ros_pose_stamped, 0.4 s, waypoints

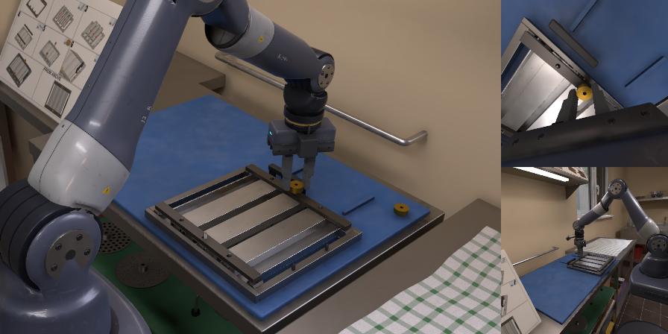R 560 31 71, 0 1 -100, 87 -49 0, 27. Base. Camera -200 -623 694, 60 61 -51, 73 -68 5
pose: {position: {x: 0.5598, y: 0.0306, z: 0.0705}, orientation: {x: -0.864, y: -0.503, z: -0.002, w: 0.002}}
gripper: {position: 0.0270}
base: {forward: 0.0000, left: 0.0000, turn_left: 0.000}

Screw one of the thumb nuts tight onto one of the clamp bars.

pose: {position: {x: 0.5588, y: 0.0305, z: 0.0697}, orientation: {x: -0.988, y: -0.155, z: -0.002, w: 0.003}}
gripper: {position: 0.0420}
base: {forward: -0.0001, left: 0.0007, turn_left: 0.000}
